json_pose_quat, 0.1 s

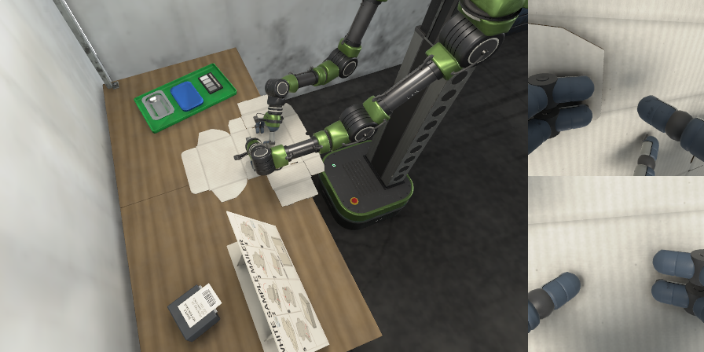R 627 -54 9, 43 -5 -90, 0 -100 6, 49, tips 0 -33 130, 12 33 132, -12 32 131. L 696 33 24, 1 -40 -92, 0 -92 40, 30, tips 0 24 130, 12 -23 131, -12 -24 131. Base. Camera 856 775 1114, -13 -50 -86, -94 34 -5
{"right": {"position": [0.627, -0.054, 0.009], "rotation": [0.028, 0.975, 0.008, 0.221], "gripper": 0.049, "thumb": [0.000, -0.033, 0.130], "index": [0.012, 0.033, 0.132], "middle": [-0.012, 0.032, 0.131]}, "left": {"position": [0.696, 0.033, 0.024], "rotation": [0.203, 0.979, -0.001, 0.003], "gripper": 0.030, "thumb": [0.000, 0.024, 0.130], "index": [0.012, -0.023, 0.131], "middle": [-0.012, -0.024, 0.131]}, "base": [0.000, 0.000, 0.000]}

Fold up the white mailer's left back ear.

{"right": {"position": [0.626, -0.054, -0.004], "rotation": [0.035, 0.976, 0.007, 0.216], "gripper": 0.056, "thumb": [0.000, -0.041, 0.134], "middle": [-0.012, 0.031, 0.132]}, "left": {"position": [0.681, 0.048, 0.050], "rotation": [0.140, 0.989, -0.010, 0.046], "gripper": 0.032, "thumb": [0.000, 0.024, 0.129], "index": [0.012, -0.024, 0.131], "middle": [-0.012, -0.026, 0.131]}}
